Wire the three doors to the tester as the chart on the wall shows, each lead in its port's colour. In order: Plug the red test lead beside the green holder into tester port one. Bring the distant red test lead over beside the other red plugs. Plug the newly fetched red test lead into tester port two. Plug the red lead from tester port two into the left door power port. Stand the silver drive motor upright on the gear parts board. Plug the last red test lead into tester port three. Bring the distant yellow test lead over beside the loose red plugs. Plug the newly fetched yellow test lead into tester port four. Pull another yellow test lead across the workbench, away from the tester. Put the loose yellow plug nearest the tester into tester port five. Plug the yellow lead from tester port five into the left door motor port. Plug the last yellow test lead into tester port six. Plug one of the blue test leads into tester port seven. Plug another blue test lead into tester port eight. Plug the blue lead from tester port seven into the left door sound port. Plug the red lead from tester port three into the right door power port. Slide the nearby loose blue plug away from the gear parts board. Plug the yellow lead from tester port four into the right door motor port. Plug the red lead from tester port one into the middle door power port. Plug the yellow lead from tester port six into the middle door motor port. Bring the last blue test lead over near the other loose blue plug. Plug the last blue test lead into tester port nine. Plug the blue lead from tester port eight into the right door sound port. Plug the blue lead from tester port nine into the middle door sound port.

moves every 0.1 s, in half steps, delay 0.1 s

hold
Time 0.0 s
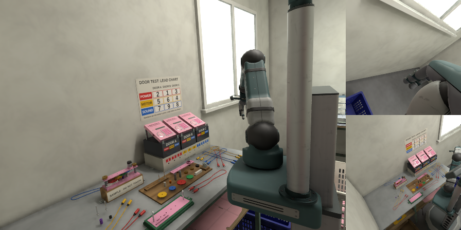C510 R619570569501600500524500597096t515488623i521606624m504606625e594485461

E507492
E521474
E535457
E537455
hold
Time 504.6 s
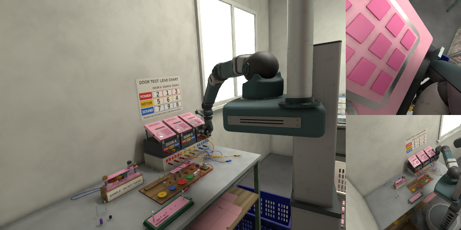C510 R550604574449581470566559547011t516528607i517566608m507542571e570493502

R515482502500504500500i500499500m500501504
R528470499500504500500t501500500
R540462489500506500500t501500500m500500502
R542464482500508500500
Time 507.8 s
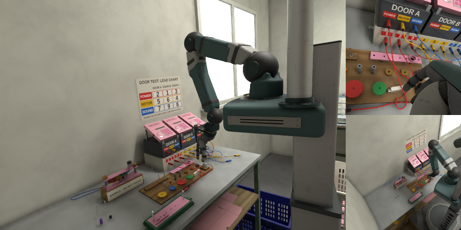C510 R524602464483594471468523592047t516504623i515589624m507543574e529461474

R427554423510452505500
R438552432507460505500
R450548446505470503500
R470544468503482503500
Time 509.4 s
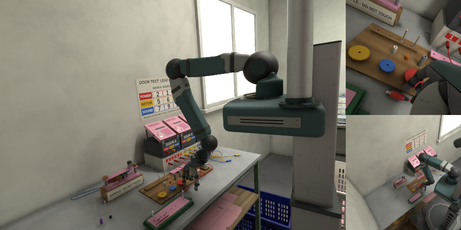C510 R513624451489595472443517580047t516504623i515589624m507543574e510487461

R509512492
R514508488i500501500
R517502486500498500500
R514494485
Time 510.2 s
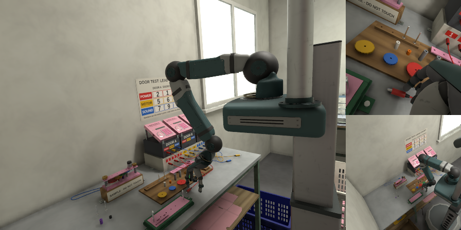C510 R516622447489595472442517580047t516504623i515589624m507543574e509488460

hold
hold
hold
R494504505
R488510508
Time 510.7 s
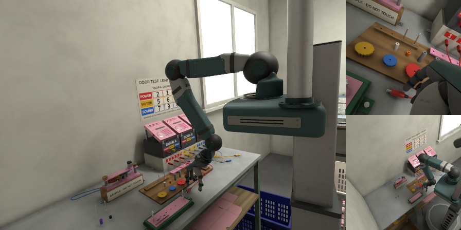C510 R516621447489595472442517580047t516504623i515589624m507543574e509487460

R490518506
R497522503
R508516493
R517506486500498500500
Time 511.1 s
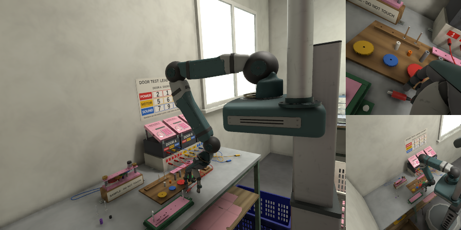C510 R515625448489595472442517580047t516504623i515589624m507543574e509491460

R520500483
R520498483500498500500
R514490485500498500500
R508480491
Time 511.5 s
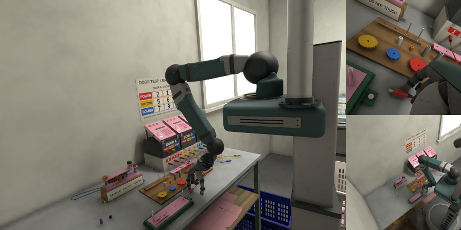C510 R519625445490595471441517579047t516504623i515589624m507543574e508492459

R503476497
R500480500
R500488500
hold
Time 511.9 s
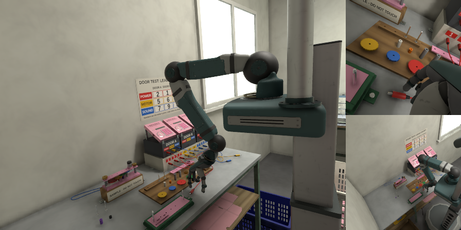C510 R519621444490595471441517579047t516504623i515589624m507543574e508489459

hold
hold
R497502503500502503500t500505496i500491489
R497502505501504507500t501511487i501488483
R495504507502506509500t500511484i501490485
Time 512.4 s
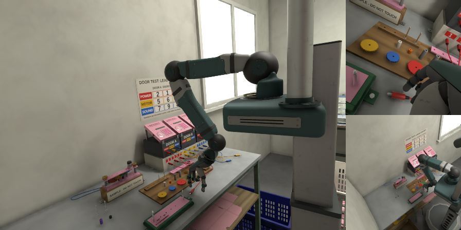C510 R519621444488595472441516579040t516507621i515582618m507543574e508490459

R494506508501508510500t500510488i501492493
R494506508502508511500t500510494i501490499
R495506510503508513500t501510498i501490500
R494506511502510514500t500502499i500499499
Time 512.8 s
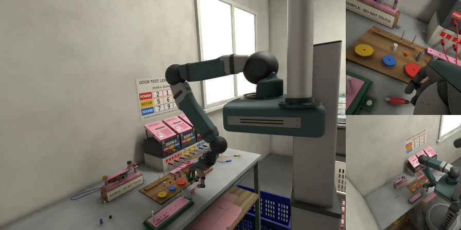C510 R517622446479594474444511582020t516522607i517570608m507543574e509494460

R492506512502510514500t501507498i501494497m500500498
R492506509502508514500t501504500i500497500m499500500
R492506509502508514500t500501499i501494499m500500499
R494506511502508514500t501508497i502487496m500500497
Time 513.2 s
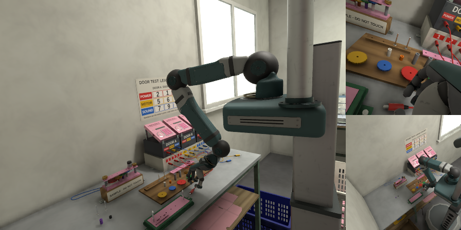C510 R515623449467592477450503586011t517528606i518564607m506543574e510500461

R495506510502508511500t500499500i500499500m500500501
R497504505501506510500t501507499i501496499m500500499
R497502505501504507500t500498502i499508503m500500502
hold
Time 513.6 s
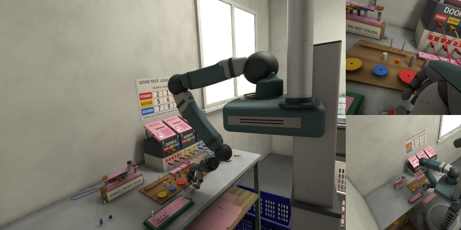C510 R514624450459589480454499589004t518533605i519559606m506543573e510504462

hold
Rt500498501i499502501
hold
R500504500
R502514499
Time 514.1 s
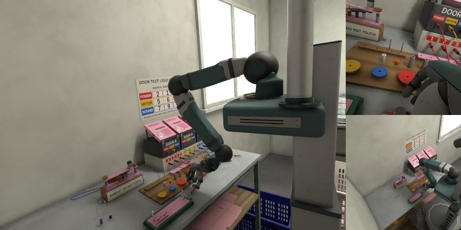C510 R514624450459589480454499589010t517529606i517565608m506543574e510505462

R503526497
R503534497
R502534499
R500526500
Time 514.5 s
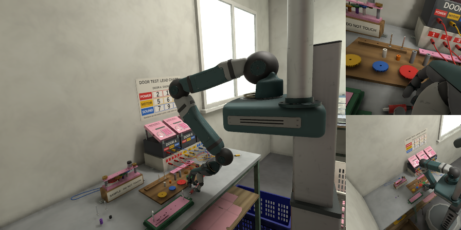C510 R514630450459589480454499589010t517529606i517565608m506543574e511511461

R500514500
R500506500
hold
hold
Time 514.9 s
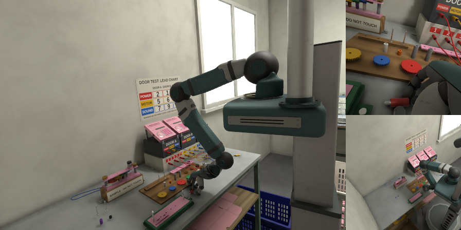C510 R514632450459589480454499589010t518529606i518565607m506543574e511512461

R497504503t500504501i501495501
R494504502
R491504502
R491504502t499502500i500495500
R490504504t499502500i500495500
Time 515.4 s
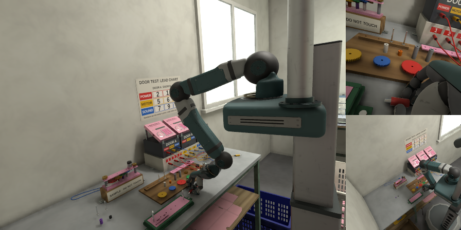C510 R513632450459589480454499589003t518533606i519559608m506543574e511511461

R491504502t499498500i499500500
R494504502500500500500t500500499i500500499
Rt500502499i500498499m500500497
Rt501504499i501497499
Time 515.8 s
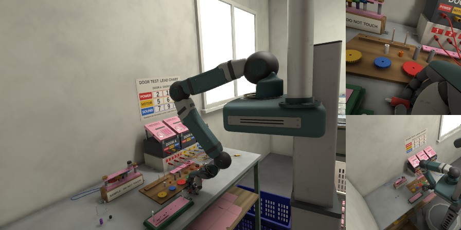C510 R512632451459589479454499589002t518534605i519557607m507543572e511511461

Rt500503499m500500497
Rt500505499i501495499m500500497
Rm500500497
Rm500500497
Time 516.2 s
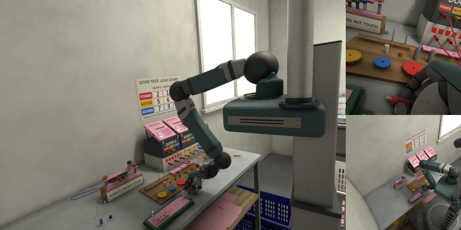C510 R512632451459589480454499589001t519534606i519556607m507543569e511511461

hold
Ri500495498m500500497
R502502499500502503500
R503502497498504504500m500500497
R506502498497508508500
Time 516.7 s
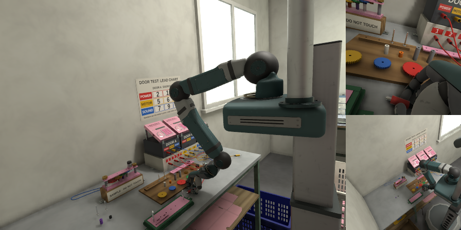C510 R512632451458588480454499589000t519534606i519556607m507543565e511512461

R507502496493512514500
R507502496492514515500i501495498m500501499
R507502496493512514500
R506502498495510512500
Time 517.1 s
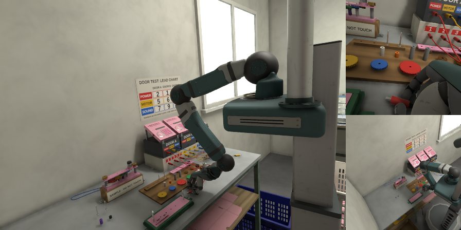C510 R513632450448583480462499593001t519534606i519556607m507544563e512516461

R505502496496508511500
R503502497
hold
hold
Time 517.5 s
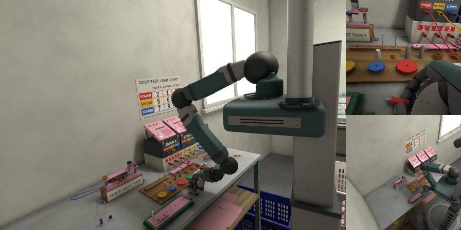C510 R513632450443580480465499594001t519534606i519556607m507544563e513519460

Rt501511495i502490495m500501501
R502500499t501517490i503485490
R503490500t502520487i504482488
R505478503500502500500t501521487i503481488m500500499
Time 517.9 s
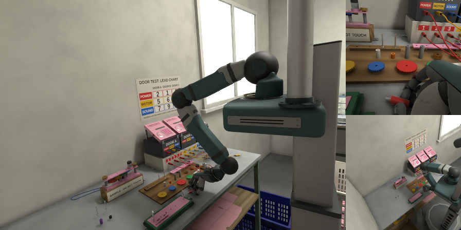C510 R513630450443580480466499594000t519535606i519556607m507545564e513519460

R518474511500508500500t501517490i503484490
R531474518500512500500t501513493i503488493m500501497
R545476524500518500500t500509495i502491495
R553478531501522502500m500500499
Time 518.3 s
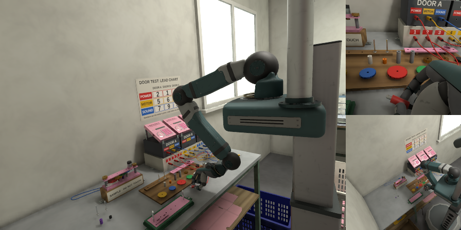C510 R519626453442580485473499596001t519535606i519556608m507546561e516516466

R560482538503526500500
R563482545504530499500t500512493i501489493m500499501
R566484551506532500500i501489494
R568484557507534499500t501510494i499491494
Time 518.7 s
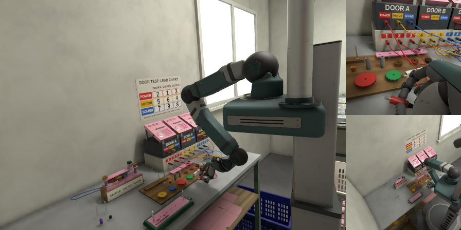C510 R532622462440580499494496600000t517535606i526554607m507545562e529517480

R569484561506536498500t503512493i495491494
R568482566506536498500t504512493i496491495
R566484570504536499500i499490494
R564484574503534497500t503514492i501488493
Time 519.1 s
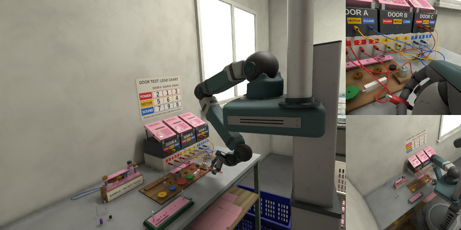C510 R546618476443581517519493598000t518535606i523555608m507545562e548514493

R562482581502534499500t503511494i498491494
R561482585502532499500t503510494i499491495
R558480585500528500500t502511494
R556480586500526500500t502513492i502489493
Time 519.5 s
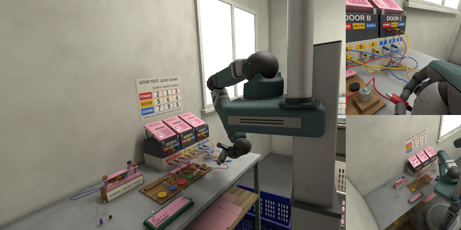C510 R558614494449581530541492591000t519535606i521555608m507545562e566504501

R552478587498522501500t502515491i501486491
R548474591498520501500t502514492i502487492
R542472594497518503500t501515492
R537470595497516503500t501517490i503485490
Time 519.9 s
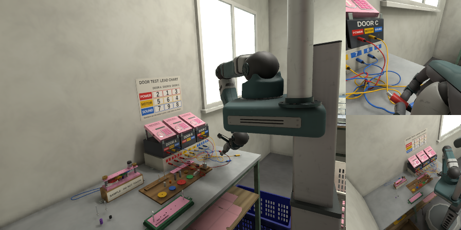C510 R568609516453580537555494583000t519535606i519555608m507545562e577489502

R532468594495514504500t502519489i504484489
R532468594495512504500t502520487i504482487
R529466594495510504500
R525464592497510505500
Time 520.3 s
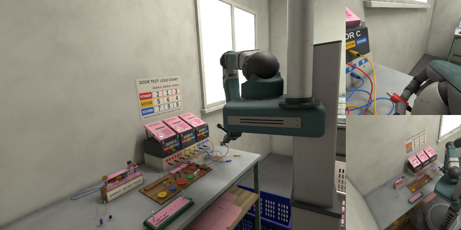C510 R574603533453580538562498579000t519536606i519555608m507545562e582476501

R519458589497508505500
R514456583497506505500
R510452581495506504500
R503452580497506505500t501516490i503485490
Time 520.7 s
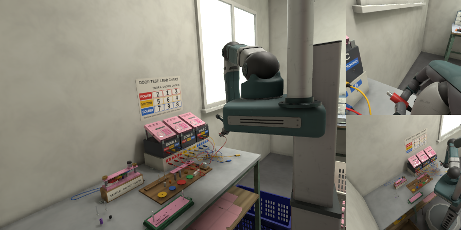C510 R576594551452579539566503575000t519536606i519555608m507545562e584466498

R487450564494506508500t501512493i502488493
R467454542489504512500t501510494i502490494
R444464503488504516500t501509495i501491494
R430478468486504517500t501510495i500490494
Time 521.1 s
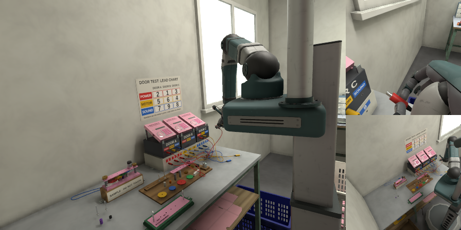C510 R568584559446576534568516572000t519535606i519556608m507545562e581458494

R424490449483504517500
R421498446480506520500t501513493i503489493
R420508442477510520500t501511494i502490494
R421520439473512521500t501513493i503489493
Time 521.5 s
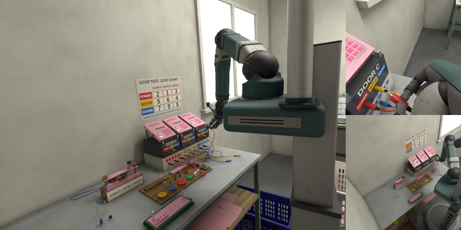C510 R552585547436573527568536564000t519535606i519555608m507545562e572453491

R422528438472514519500t501515492i503487492
R423532439475512517500t501517490i503485490
R429536445478508511500t501516491
R434540454482504507500t501514493i503487492
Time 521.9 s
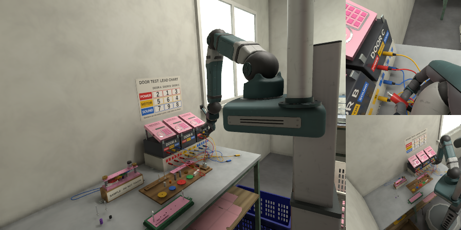C510 R537592535431569520568553551000t519536606i519556608m507545562e561455490

R435542459487500506500t501512494i502489493
R437542464490498504500t501509496i502491495
R443540480491496502500t501509495i502491495
R451536495496496501500
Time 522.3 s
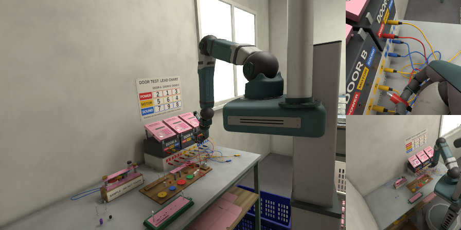C510 R524600529429569514565558548000t519535606i520556608m507545562e552461489

R463528509497496500500i500491494
R472520516
R485512513500498500500
hold
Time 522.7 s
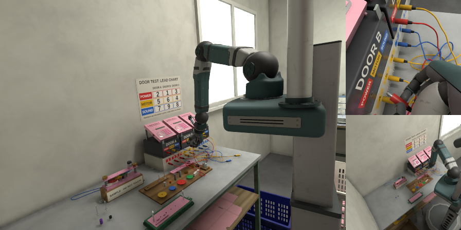C510 R520604532428569512564559549000t519535606i519556608m507545562e548467490

hold
hold
R501498502497496497500
R500498503496492493500
R500498506494484490500
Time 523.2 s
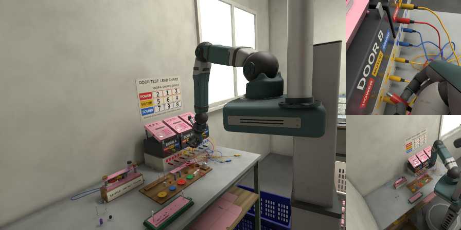C510 R520604532430571509564558550000t519535606i519556608m507545562e548466490

R498498507491476484500
R496498511487470482500
R496498511486468481500
R498498510486470483500
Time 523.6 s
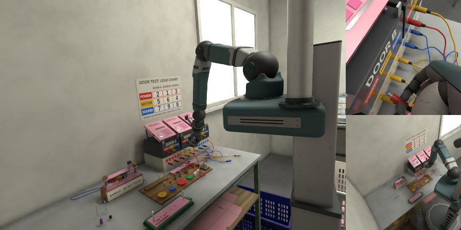C510 R519604533439579489561555558000t519535606i519556608m507545562e549466490

R497498508488474486500
R494498508493484492500
R491498511497492497500
R494500508499498498500
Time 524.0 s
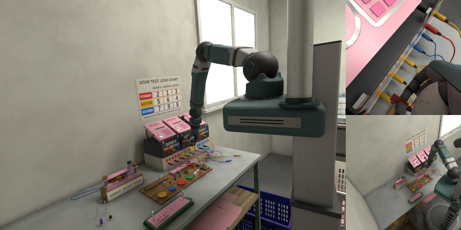C510 R519604534446581478556554562000t519535606i519556608m507545562e549467491

hold
R500500500
hold
hold
R497500500499500498500
